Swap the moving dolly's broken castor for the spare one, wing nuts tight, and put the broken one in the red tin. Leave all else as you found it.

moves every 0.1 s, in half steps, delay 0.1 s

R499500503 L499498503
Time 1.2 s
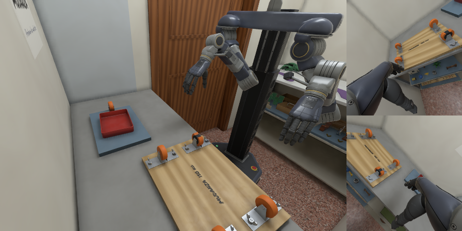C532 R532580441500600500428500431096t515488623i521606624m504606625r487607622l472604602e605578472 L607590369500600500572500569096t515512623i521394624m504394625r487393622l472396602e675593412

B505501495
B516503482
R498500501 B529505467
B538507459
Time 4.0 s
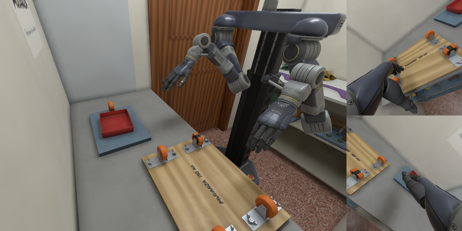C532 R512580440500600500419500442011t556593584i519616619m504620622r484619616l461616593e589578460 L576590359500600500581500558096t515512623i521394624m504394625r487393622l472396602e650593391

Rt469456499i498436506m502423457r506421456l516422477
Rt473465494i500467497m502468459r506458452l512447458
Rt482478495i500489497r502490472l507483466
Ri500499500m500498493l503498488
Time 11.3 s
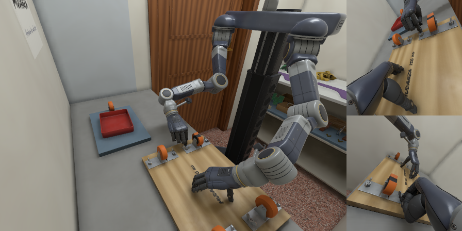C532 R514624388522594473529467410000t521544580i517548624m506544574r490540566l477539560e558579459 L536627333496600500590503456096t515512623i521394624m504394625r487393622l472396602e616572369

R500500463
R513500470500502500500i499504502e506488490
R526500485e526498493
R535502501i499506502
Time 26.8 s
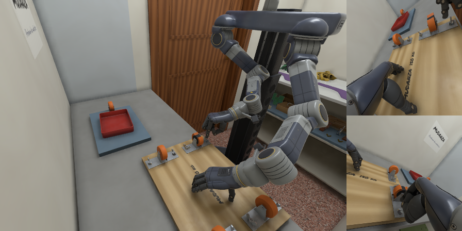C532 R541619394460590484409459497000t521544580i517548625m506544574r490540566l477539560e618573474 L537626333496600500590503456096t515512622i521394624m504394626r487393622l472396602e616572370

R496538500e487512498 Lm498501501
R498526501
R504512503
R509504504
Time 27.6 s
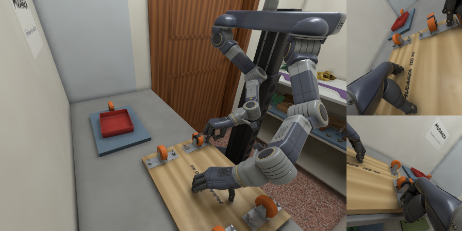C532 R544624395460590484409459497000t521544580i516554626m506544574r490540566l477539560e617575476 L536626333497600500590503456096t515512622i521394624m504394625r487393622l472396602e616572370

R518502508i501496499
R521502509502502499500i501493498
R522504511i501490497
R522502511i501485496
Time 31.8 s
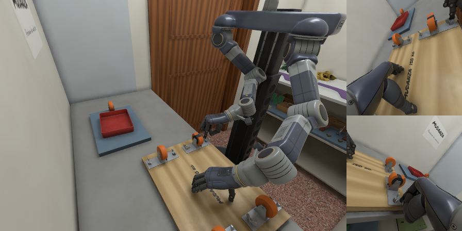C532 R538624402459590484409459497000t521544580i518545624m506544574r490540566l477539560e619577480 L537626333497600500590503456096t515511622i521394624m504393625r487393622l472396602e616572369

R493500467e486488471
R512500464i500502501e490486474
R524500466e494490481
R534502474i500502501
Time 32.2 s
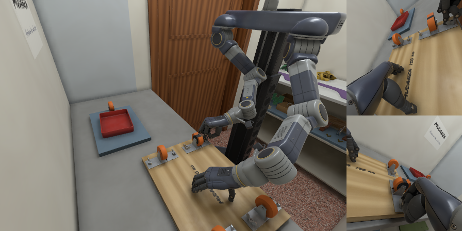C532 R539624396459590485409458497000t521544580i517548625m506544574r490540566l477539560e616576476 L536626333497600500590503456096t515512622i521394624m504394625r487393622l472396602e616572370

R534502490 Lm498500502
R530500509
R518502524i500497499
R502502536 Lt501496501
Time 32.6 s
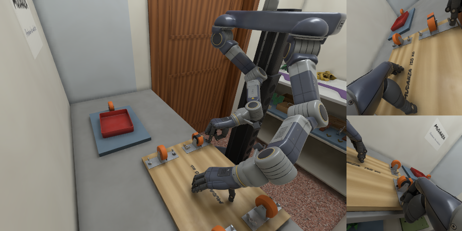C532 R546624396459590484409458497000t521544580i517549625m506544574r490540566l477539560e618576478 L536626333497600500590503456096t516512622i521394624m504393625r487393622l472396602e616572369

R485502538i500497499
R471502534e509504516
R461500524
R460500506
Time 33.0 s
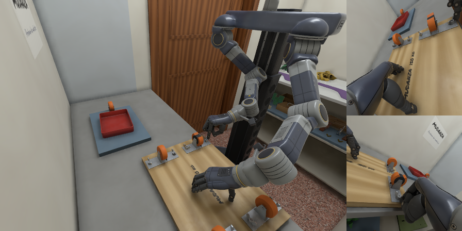C532 R543624402460590484409459497000t521544580i518543623m506544574r490540566l477539560e620577482 L536626333497600500590503456096t515512622i521394624m504393625r487393622l472396602e616572369

R463502491 Lt501496501
R475502475i499505502 Lm497501501
R492500465i499505502
R511500462i499505502
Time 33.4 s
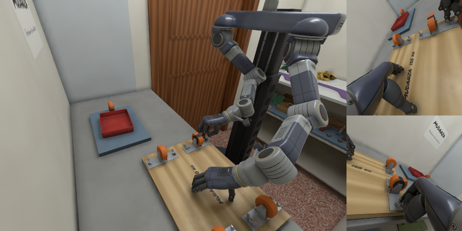C532 R537624399459590485409458497000t521544580i517547624m506544574r490540566l477539560e617577477 L536626333497600500590503456096t515512622i521394624m504394625r487393622l472396602e616572369

R524500466i499504501 Lt501495501
R532500475e503488489
R534502490i499500500 Lm498500501
R530502509i500499500
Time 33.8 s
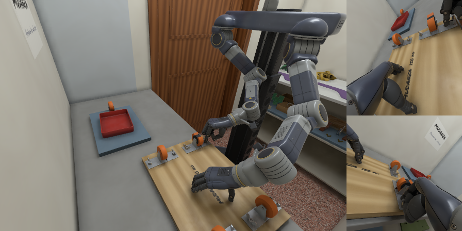C532 R543624394459590484409458497000t521544580i516554626m506544574r490540566l477539560e616575475 L536626333497600500590503456096t515512622i521394624m504394625r487393622l472396602e616572369

R518502524i500497499
R502502536i500495499
R486502540i500495499
R469502538i500496499e508504518
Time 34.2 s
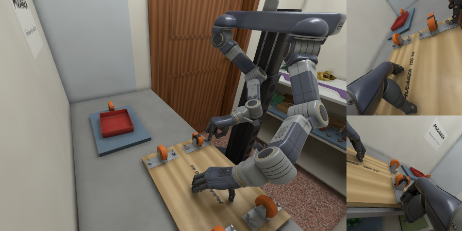C532 R546624400460590484409458496000t521544580i517549625m506544574r490540566l477539560e620577481 L537626333497600500590502456096t515511622i521394624m504393625r487393622l472396602e616572369

R458502528i500496499
R457502510i500499500 Lm497501502
R462502494
R475502475
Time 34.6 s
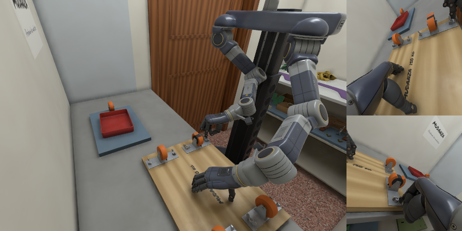C532 R539624403460590484409459497000t521544580i518543623m506544574r490540566l477539560e620577482 L537626333497600500590502456096t515511622i521394624m504393625r487393622l472396602e616572369

R492502465 Lm498501502
R509502463i499502501
R524502464i499503501
R532500475i499503501e503488489
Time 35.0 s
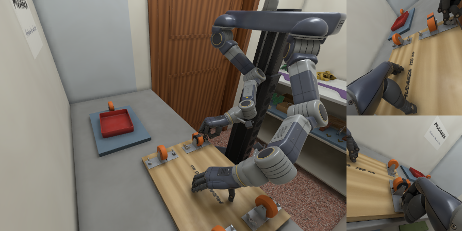C532 R539624396459590485409458497000t521544580i517548625m506544574r490540566l477539560e616577476 L536626333497600500590503456096t515512622i521394624m504394625r487393622l472396602e616572370

R534500490
R530502509i500497499
R517502523
R501502534
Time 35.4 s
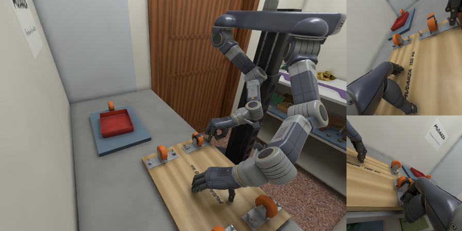C532 R546624396459590484409458497000t521544580i517551626m506544574r490540566l477539560e618575477 L536626333497600500590503456096t515512622i521394624m504394625r487393622l472396602e616572369

R485500536
R475502532i500497499
R470502524i500499500e503500505 Lt501496501
R472502511
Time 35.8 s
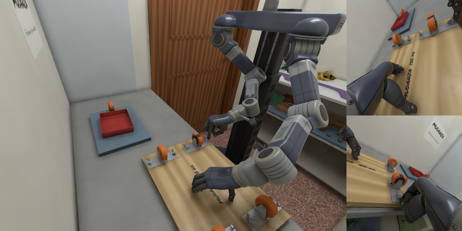C532 R543624402459590484409459497000t521544580i518544623m506544574r490540566l477539560e620577482 L537626333497600500590503456096t515511622i521394624m504393625r487393622l472396602e616572369

R477500504i499503501
Ri499506502
Ri499506502
Ri499506502
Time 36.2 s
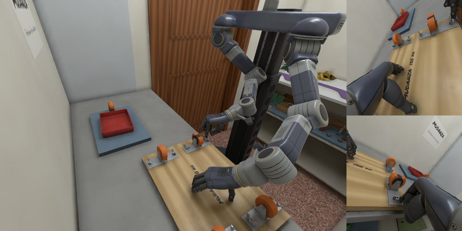C532 R541624403460590484409459497000t521543580i518544623m506544574r490540566l477539560e620577482 L536626333497600500590503456096t515511622i521394624m504394625r487393622l472396602e616572370

Ri499506502
Ri499504501
Ri499505501
Lm498500501
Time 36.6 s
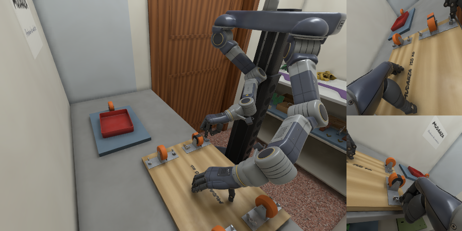C532 R541624403459590484409459497000t521544580i518545623m506544574r490540566l477539560e620577482 L536626333497600500590503456096t515511622i521394624m504394625r487393622l472396602e616572370

hold
hold
Ri499506502
hold
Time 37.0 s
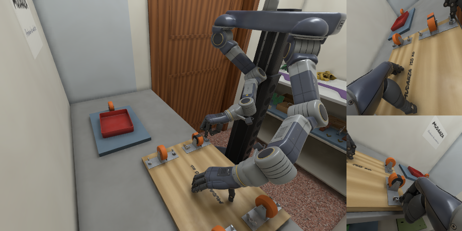C532 R541624403459590484409458497000t521544580i518545623m506544574r490540566l477539560e620577482 L536626333497600500590503456096t515511622i521394624m504394625r487393622l472396602e616572370

hold
Ri498507502
Ri498507502
hold
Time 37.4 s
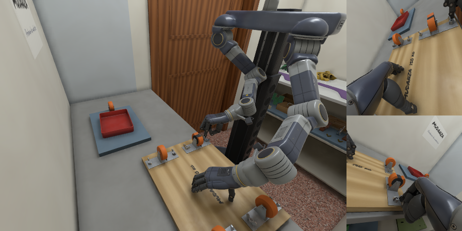C532 R540624403459590484409458497000t521544580i517547624m506544574r490540566l477539560e620577482 L536626333497600500590503456096t515511622i521394624m504394625r487393622l472396602e616572370

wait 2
Lt502496501
Ri499503501
hold
Ri499502500
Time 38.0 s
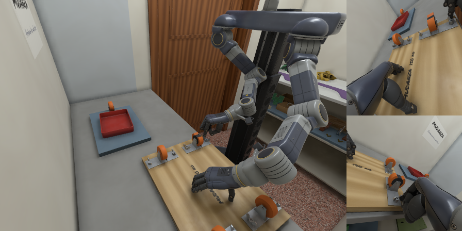C532 R540624403459590484409458497000t521544580i517550625m506544574r490540566l477539560e620577482 L536626333497600500590503456096t515512622i521394624m504394625r487393622l472396602e616572370

hold
hold
Ri500499500
Ri500498500
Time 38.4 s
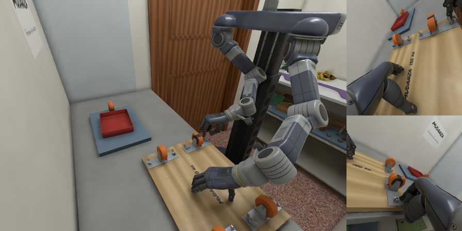C532 R540624403459590484409458497000t521544580i517551625m506544574r490540566l477539560e620577482 L536626333497600500590503456096t515512622i521394624m504394625r487393622l472396602e616572370

R497502499 Lm497499501
R490502499i500497499
R480502497
R479502487i500499500
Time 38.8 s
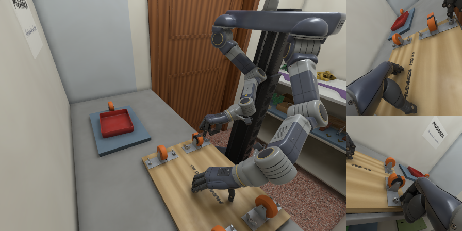C532 R539624403459590484409458497000t521544580i517548624m506544574r490540566l477539560e619577481 L536626333497600500590503456096t515511622i521394624m504394625r487393622l472396602e616572370

R484500472i500499500
R498500464i500501500
R515500464i500502501
R527502471 Lm498499501
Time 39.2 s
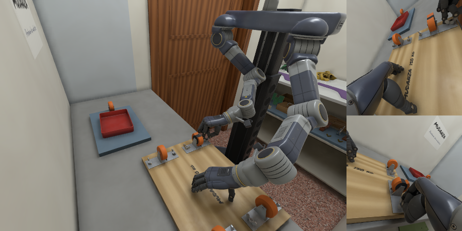C532 R538624397459590485409458497000t521544580i517547624m506544574r490540566l477539560e616577477 L536626333497600500590503456096t515511622i521394624m504394625r487393622l472396602e616572370

R534502479i500501501
R532502496e514492504
R527502512
R513502527i500495499
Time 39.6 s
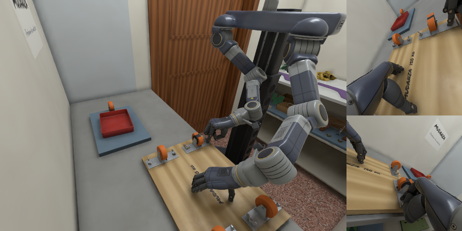C532 R545624395459590484409458497000t521544580i517550625m506544574r490540566l477539560e618575477 L536626333497600500590503456096t516512622i521394624m504394625r487393622l472396602e616572369

R497500536i500496499
R482500537 Lt502496501
R469502535i500498499
R462502521
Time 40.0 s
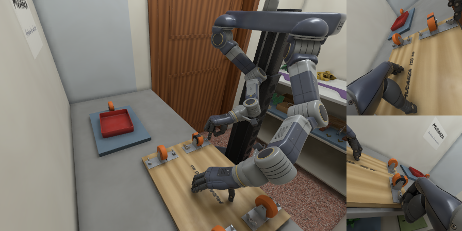C532 R543624402460590484409459497000t521544580i518543623m506544574r490540566l477539560e620577482 L536626333497600500590503456096t515511622i521394624m504393625r487393622l472396602e616572369

R460502506
R466502489i499505502e487494477
R477502476i499505502e486490471
R496502468i500502501
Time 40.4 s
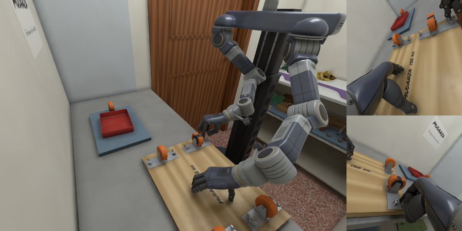C532 R537624400459590484409459497000t521544580i518545623m506544574r490540566l477539560e618577479 L536626333497600500590503456096t515512622i521394624m504394625r487393622l472396602e616572369

R510500465
R524500466
R530502476i499501501
R529502495 Lm497499502
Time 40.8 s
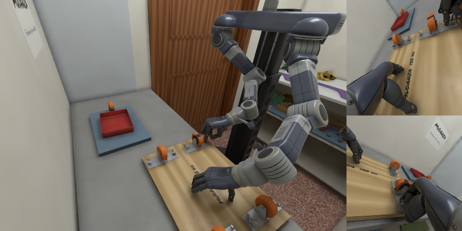C532 R542624394459590485409458497000t521544580i518547624m506544574r490540566l477539560e616576475 L536626333497600500590503456096t516511622i521394624m504394625r487393622l472396602e616572369

R525502509
R513502520e517500518
R502502524 Lt503496501
R494500522
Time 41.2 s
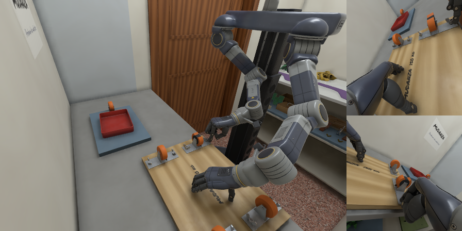C532 R546624398459590484409458497000t521544580i517547624m506544574r490540566l477539560e619576479 L536626333497600500590503456096t515511622i521394624m504394626r487393622l472396602e616572369

R489500517
R494500510
R502494503
R503476498 Lm497499501
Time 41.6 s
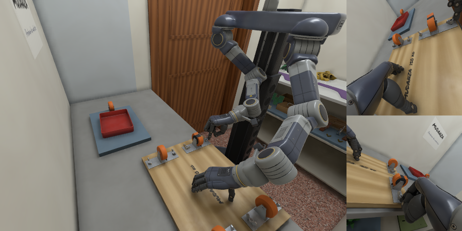C532 R545623400459590484409458497000t521544580i517546624m506544574r490540566l477539560e620577481 L536626333497600500590503456096t516511622i521394624m504394626r487393622l472396602e616572369

R501458493501498497500
R487450489505490493500e519460480
R472448486510482485500
R462448485513478479500 Lm497499500
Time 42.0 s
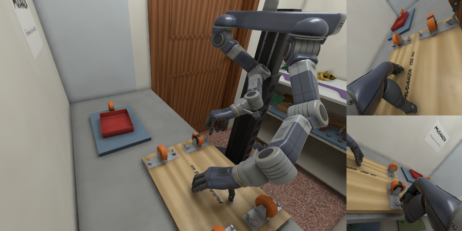C532 R543613398466593485407464489000t521544580i517546624m506544574r490540566l477539560e624568477 L536626333497600500590503456096t516511622i521394624m504394626r487393622l472396602e616572369

R459452484515476478500
R462458485514476481500
R468464488512480484500 Lm498499501
R480478493507488492500
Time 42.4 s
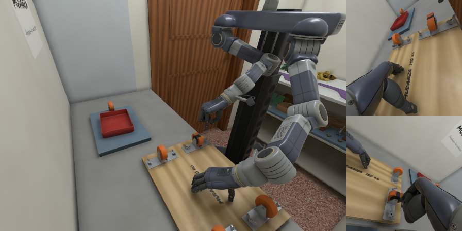C532 R537604395481598490406479472000t521544580i517546624m506544574r490540566l477539560e624555468 L536627333497600500590502456096t516511622i521394624m504394625r487393622l472396602e616572369

R492492498
hold
hold
hold
R497502499 Lm497499502
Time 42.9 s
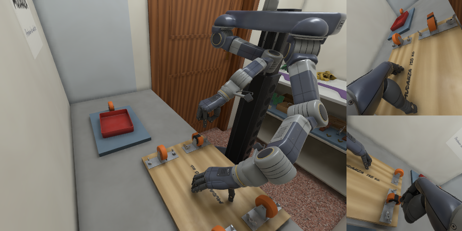C532 R536602395484598492407482468000t521544580i517546624m506544574r490540566l477539560e623550464 L536626333497600500590502456096t516511622i521394624m504394625r487393622l472396602e616572369

R498502501
R500502500
R500502500e501490497
Re501490497
R497500499499500498500
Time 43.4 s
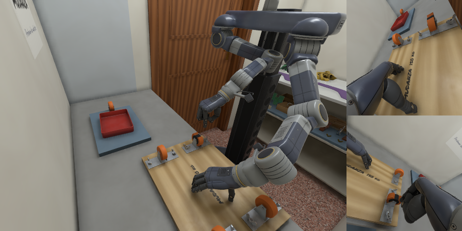C532 R536602395484598491407482468000t521544580i517546624m506544574r490540566l477539560e623548464 L536626333497600500590503456096t516511622i521394624m504394625r487393622l472396602e616572369

hold
hold
hold
hold
hold
Lm497498501
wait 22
Lm496498500
hold
hold
